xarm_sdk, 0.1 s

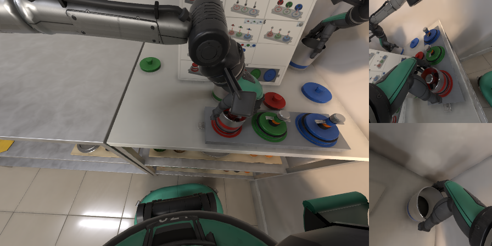R 639 -620 78, 0 1 -100, 92 -39 0, 96, tips 15 -15 121, 21 107 123, 4 109 123, -12 112 119, -28 109 99. L 348 -177 81, 1 -2 -100, -5 100 -2, 95, tips 15 7 124, 21 -103 125, 4 -104 125, -13 -98 122, -27 -95 107. Base. Camera 182 -12 353, 49 -10 -87, -14 -99 3
right.set_servo_cartesian([638.5, -620.2, 78.0, -180.0, -0.5, 67.1])
right.set_gripper_position(850)
right.move_thumb(15.3, -14.7, 120.6)
right.move_index(20.9, 107.1, 122.9)
right.move_middle(4.1, 109.3, 122.7)
right.move_ring(-12.3, 112.2, 119.1)
right.move_little(-27.9, 109.1, 99.0)
left.set_servo_cartesian([347.9, -176.7, 81.4, -178.9, 0.7, -177.4])
left.set_gripper_position(842)
left.move_thumb(15.3, 6.6, 124.0)
left.move_index(21.0, -102.7, 125.2)
left.move_middle(3.7, -104.3, 125.3)
left.move_ring(-12.6, -97.9, 121.9)
left.move_little(-27.4, -95.4, 106.8)
base.move(0.0, 0.0, 0.0)

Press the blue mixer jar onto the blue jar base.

right.set_servo_cartesian([638.2, -620.1, 77.4, -179.9, -0.5, 67.0])
right.move_thumb(15.3, -17.4, 120.3)
right.move_index(21.4, 111.0, 121.3)
right.move_middle(4.1, 111.4, 122.9)
right.move_ring(-12.4, 112.1, 119.2)
right.move_little(-27.7, 109.2, 98.6)
left.set_servo_cartesian([348.1, -176.8, 109.8, -178.9, 0.7, -177.4])
left.set_gripper_position(812)
left.move_thumb(15.4, 6.5, 124.8)
left.move_index(21.1, -101.2, 125.1)
left.move_middle(4.2, -102.3, 125.3)
left.move_ring(-12.1, -99.6, 121.8)
left.move_little(-27.5, -99.2, 104.9)
base.move(0.1, 0.0, 0.0)
